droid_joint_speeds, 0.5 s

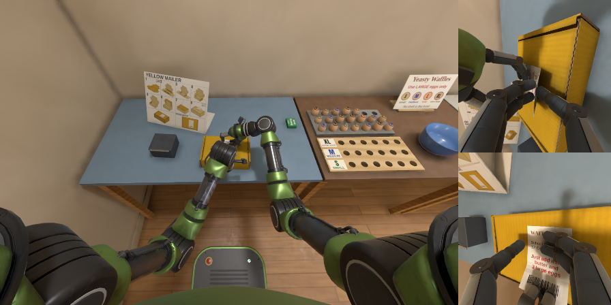R joints -7 22 86 63 -81 100, 642 4 917, 24 44 -87, 1 -89 -45, 26, tips 0 -24 146, 12 21 147, -12 16 145. L joints -30 8 112 -4 -107 20, 568 -6 925, 80 -13 -59, -59 7 -81, 0, tips 0 9 145, 12 -6 146, -12 -7 146. Torso joints 598. Base. Camera 102 -1 1593, 57 0 -82, 0 -100 0

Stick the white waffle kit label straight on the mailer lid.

[0.00, 0.01, -0.01, 0.00, 0.00, 0.00, 0.63, 0.000, 0.000, 0.000, 0.000, 0.002, 0.000, 0.000, 0.014, -0.001, 0.00, 0.00, 0.00, 0.00, 0.00, 0.00, 0.81, 0.000, 0.025, 0.000, 0.000, -0.017, 0.000, 0.000, -0.018, 0.000, 0.000, 0.000, 0.000, 0.000]
